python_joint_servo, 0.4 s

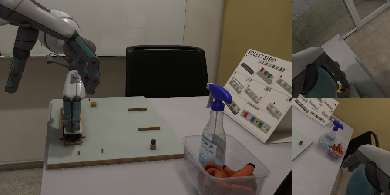R joints 109 71 -40 129 -104 98 -130, 613 -323 313, 0 0 -100, 100 0 0, 119, tips 21 -14 152, 30 130 154, 6 130 155. L joints 138 44 -109 109 120 -46 -43, 658 30 81, -1 -2 -100, 6 100 -2, 13, tips 22 -41 153, 34 -74 155, 8 -74 154. Torso joints 276. Base. Camera 638 -946 487, 24 92 -31, 97 -24 5
right.servo_j([1.908, 1.234, -0.697, 2.243, -1.810, 1.707, -2.277])
right.gripper.move(0.119)
right.move_thumb(0.021, -0.014, 0.152)
right.move_index(0.030, 0.130, 0.154)
right.move_middle(0.006, 0.130, 0.155)
left.servo_j([2.414, 0.761, -1.907, 1.905, 2.101, -0.803, -0.743])
left.gripper.move(0.013)
left.move_thumb(0.022, -0.041, 0.153)
left.move_index(0.034, -0.074, 0.155)
left.move_middle(0.008, -0.074, 0.154)
torso.move(0.276)
base.move(0.000, 0.000, 0.000)

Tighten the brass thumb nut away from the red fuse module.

right.servo_j([1.908, 1.234, -0.696, 2.242, -1.808, 1.707, -2.278])
left.servo_j([2.300, 0.602, -1.766, 1.661, 2.302, -1.322, -1.476])
left.gripper.move(0.000)
left.move_thumb(0.023, -0.063, 0.145)
left.move_index(0.031, -0.060, 0.150)
left.move_middle(0.008, -0.064, 0.149)
